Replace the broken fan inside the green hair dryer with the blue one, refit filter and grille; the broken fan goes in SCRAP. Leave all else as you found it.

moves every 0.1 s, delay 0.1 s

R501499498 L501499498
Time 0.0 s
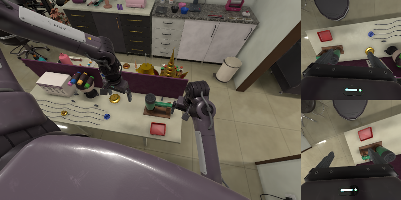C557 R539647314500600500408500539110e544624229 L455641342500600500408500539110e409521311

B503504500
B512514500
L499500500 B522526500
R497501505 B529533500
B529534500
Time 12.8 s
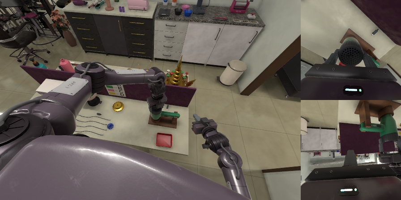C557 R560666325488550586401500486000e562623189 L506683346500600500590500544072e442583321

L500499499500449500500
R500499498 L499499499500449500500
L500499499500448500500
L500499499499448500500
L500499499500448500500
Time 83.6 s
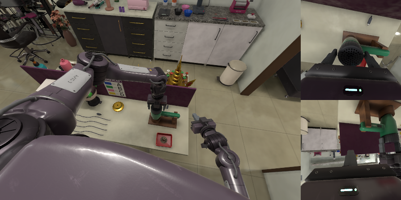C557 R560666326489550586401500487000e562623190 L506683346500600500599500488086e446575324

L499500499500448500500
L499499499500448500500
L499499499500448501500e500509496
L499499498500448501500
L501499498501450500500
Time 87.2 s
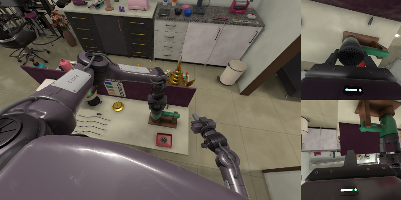C557 R560666326489550586401500487000e562623190 L506683346500600500598500482073e446575325

L500499499499551500500
L500499499500552500500
L499500498500552500500e513485503
L499499498500551500500
L499499499499545500500
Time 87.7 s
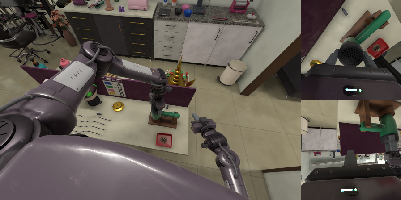C557 R560666326489550586401500487000e562623190 L506683346500600500539500408073e451568326

L499499499499537500513
L499499499500521500500
L499499499500507500500
L499499499
hold
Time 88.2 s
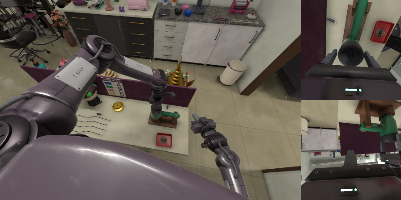C557 R560666326489550586401500487000e562623190 L506683346500600500495500400086e453563327

hold
L500500499500485500500
L500500499500469500500
L499499499500459500500
L499499499500453500500
L499499499500451500500
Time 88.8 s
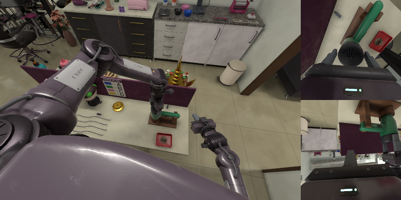C557 R560666326489550586401500487000e561623190 L506683346500600500534500406086e451567326

L499499499500450501500
L499499499500450501500
L499500499501451500500
L499500499501451500500
L500499499500450500500e499510497
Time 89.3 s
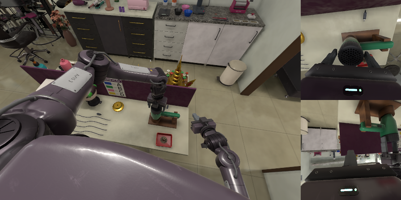C557 R560666326489550586401500487000e562623190 L506683346500600500596500472086e446574325

L499499499500450500500
L500499499500451500500
L499499499500451500500
L499499499500450500500
L499500499500450500500
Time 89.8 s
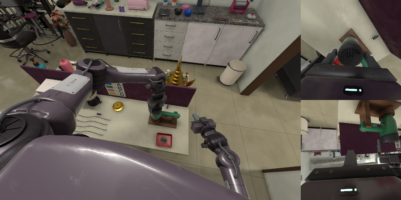C557 R560666326489550586401500487000e562623190 L506683346500600500584500554086e444580323

L500500498500451500500
L500499498500451500500
L500499499500450500500
L500499499500450500500e503507496
L500500498500451500500
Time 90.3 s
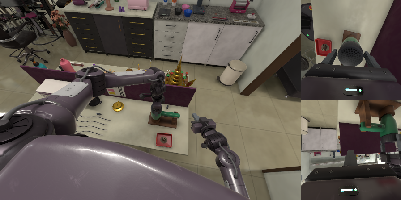C557 R560666326489550586401500487000e562623190 L506683346500600500495500600086e442587320

L500499499500450500500
L499500498500451500500
L500499499500457500500
L500499499500465500500
L500498499500480500500
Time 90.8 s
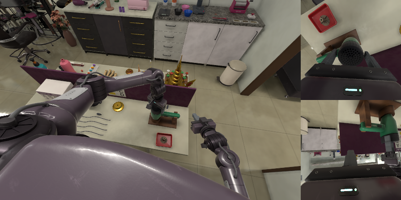C557 R560666326489550586401500487000e562623190 L506683346500600500418500558086e442592316

L499499499500493500500
hold
L499499499500500500460
L499499499500501500460
L500500499500501500460
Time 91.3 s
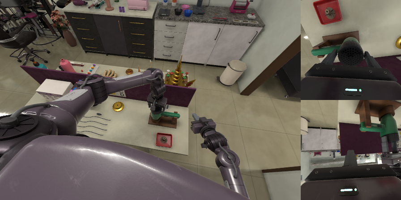C557 R560666326489550586401500487000e562623190 L506683346500600500409500541086e442593316

hold
L500499499
L499499499500500500460
L499499499500500500490
L499499499501500500490
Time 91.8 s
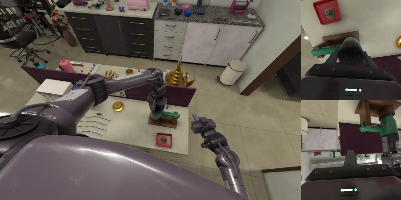C557 R560666326489550586401500487000e562623190 L506683346500600500409500542073e442593316

L499499499501500500490
hold
hold
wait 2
L500499499500515500500
L500499499500531500500
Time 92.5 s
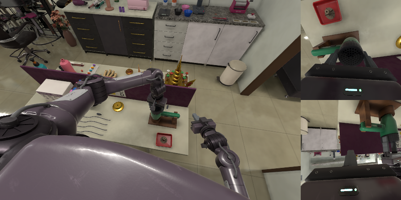C557 R560666326489550586401500487000e562623190 L506683346500600500409500542073e441593316

L500499499501542500500
L500499499500549500500e502488507
L500499499500551500500
L500499499500551500500
L500499499500552500500
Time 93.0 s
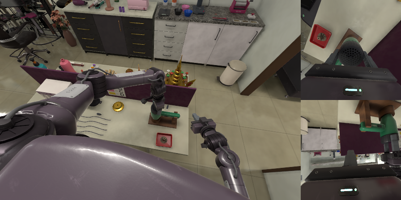C557 R560666326489550586401500487000e562623190 L506683346500600500466500594073e443588319

L499499498500552500500
L499499498500551499500e503487506
L499499499500551499500
L500499498500552500500
L500499498500552500500
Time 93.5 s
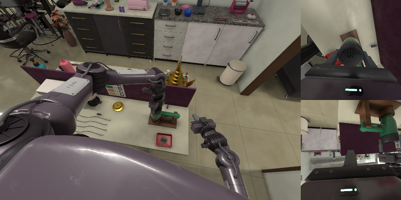C557 R560666326489550586401500487000e562623190 L506684346500600500567500574073e443582322

L500499499500551500500
L499499499500551500500
L499499499500552499500
L499499499500552500500e509486505
L499499499500551500500
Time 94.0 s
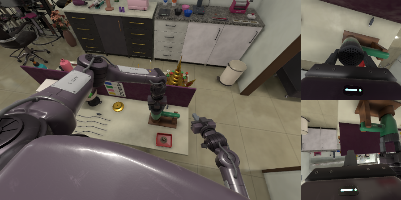C557 R560666326489550586401500487000e562623190 L506684346500600500599500485073e446576324

L499499499500551500500
L499499499500552500500
L499499499500551500500
L499499499500551500500
L499499499500551500500e514485502
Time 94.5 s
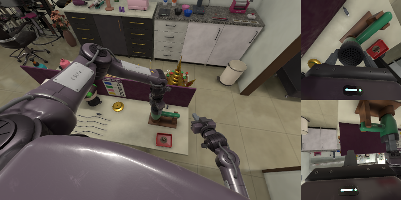C557 R560666326489550586401500487000e562623190 L506684346500600500543500410073e450569326

L499499499500548500500
L499499499500543501500e508496500
L500499499500533501500
L499499498500524500500e502505500
L499499498500521500500
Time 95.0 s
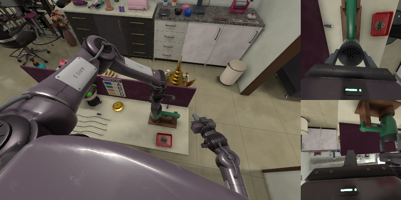C557 R560666326489550586401500487000e562623190 L506684346500600500468500405073e453563327

L499499498500519501500
L499499498500512501500
L499499498500506500500
hold
hold
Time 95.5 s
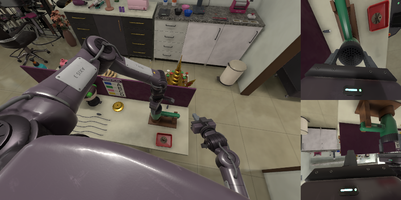C557 R560666326489550586401500487000e561623190 L506684346500600500452500412073e453564327

L500498498500503500500
L500497498500500500500
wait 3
R500499498500500500540 L500498498
R500499498500500500540 L500499498500500500522
R500499499500500500540
R499500499500500500540
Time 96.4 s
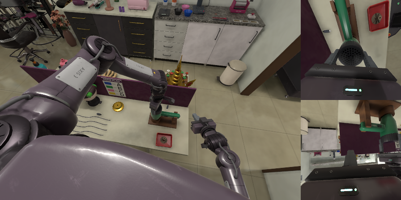C557 R560666326489550586401500487000e562623189 L506684346500600500452500412073e454564326

R499500499501500500540 L499499499
R500499499501500500540
R500499499500500500540
R500499500500500500540 L499498499500500500514
R499499500500500500540 L499488499
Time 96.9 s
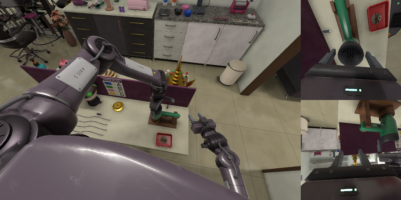C557 R560666326489550586401500487055e562623190 L506684346500600500452500412095e454564327

R499499499500500500540 L499475498
L497463493
L493459485
L489465474
L485476465
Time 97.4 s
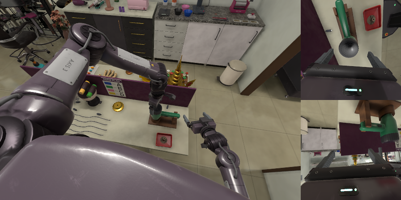C557 R560666326489550586401500487110e561623190 L504670343500600500452500412109e447554328

L487484468
L491490478
L496495489
L499498496
hold
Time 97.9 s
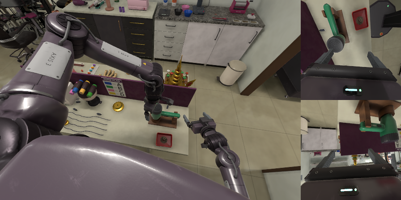C557 R560666326489550586401500487110e562623190 L499661330500600500452500412109e439549328

hold
hold
hold
R500499498
R500499498 L499500499
hold
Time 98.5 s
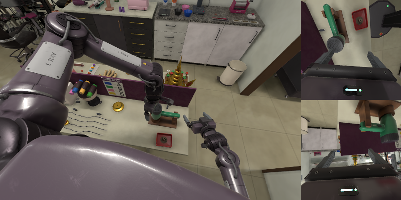C557 R560666326489550586401500487110e562623190 L499661330500600500452500412109e439549328

hold
hold
hold
hold
hold
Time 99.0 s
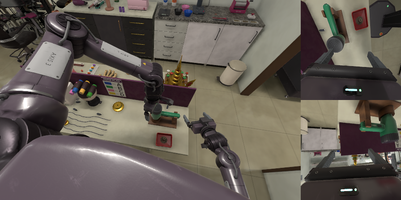C557 R560666326489550586401500487110e562623190 L499662330500600500452500412109e438549328

hold
hold
hold
hold
hold
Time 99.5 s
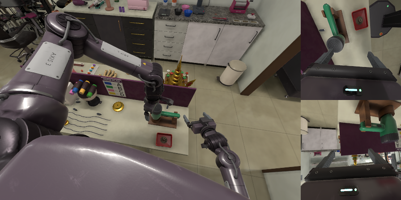C557 R560666326489550586401500487110e562623190 L499662330500600500452500412109e438549328

done
